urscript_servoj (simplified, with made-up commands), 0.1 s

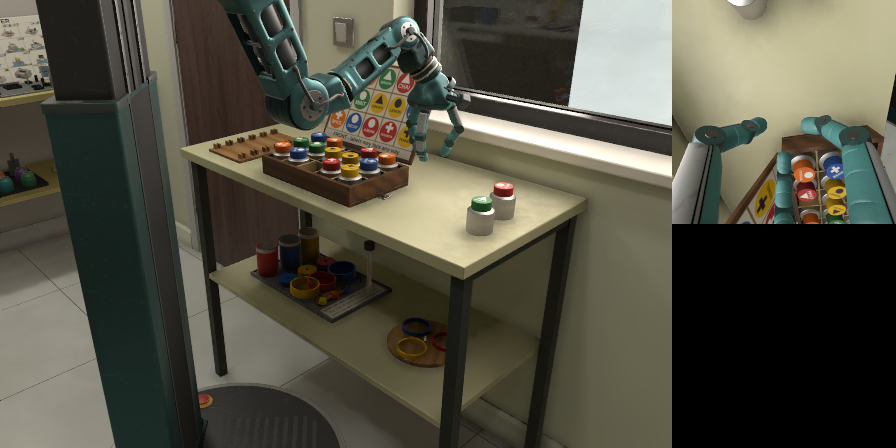R joints -39 17 100 -23 -83 -147, 446 244 94, 0 0 -100, -100 -4 0, 47, tips 0 -32 153, 27 16 153, -27 16 153. Torso joints 685. Base. Camera 233 -998 498, 1 91 -42, 100 -2 -1
servoj([-0.6831, 0.2935, 1.7376, -0.3992, -1.4543, -2.5677])
rq_move(174)
set_thumb([0.000, -0.032, 0.153])
set_index([0.027, 0.016, 0.153])
set_middle([-0.027, 0.016, 0.153])
set_torso([0.685])
set_base([0.000, 0.000, 0.0000])

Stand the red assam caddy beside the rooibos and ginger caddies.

servoj([-0.5475, 0.3257, 1.6938, -0.3396, -1.3996, -2.6532])
set_index([0.028, 0.016, 0.152])
set_base([0.000, 0.000, 0.0001])
